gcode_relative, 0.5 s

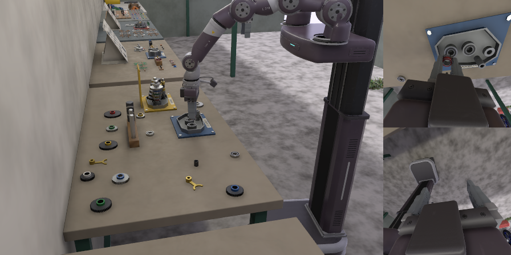R 240 -434 311, 0 0 -100, 0 -100 0, 94. L 556 101 83, -1 1 -100, -20 -98 -1, 23. Base. Camera 628 1430 648, -5 -90 -43, -100 6 -1

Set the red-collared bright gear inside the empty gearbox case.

T1 G91 G1 X0.0 Y-0.2 Z-0.1
T2 G91 G1 X3.6 Y-8.6 Z-5.4 A0.2 B-0.1 C-0.1 S0.5
